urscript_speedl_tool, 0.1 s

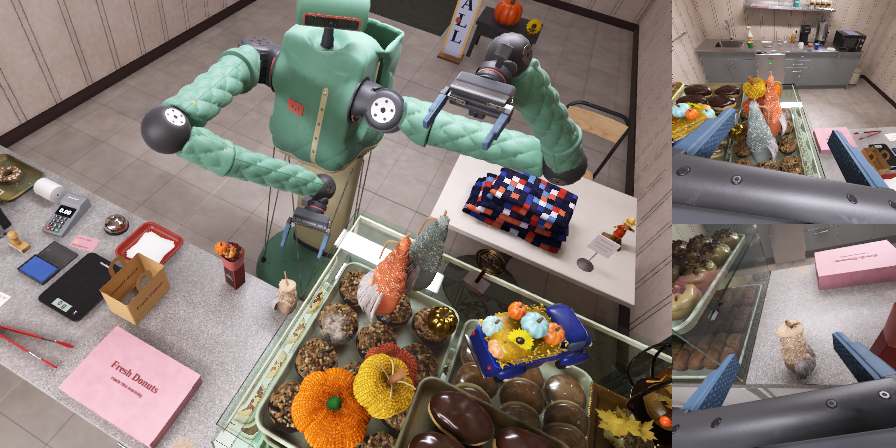R 24 1083 802, -25 50 -83, -96 -1 28, 110. L 285 474 648, -53 35 -77, -78 16 61, 110. Camera 1313, 9 76 64, 99 -12 0

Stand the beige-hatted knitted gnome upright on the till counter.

halt
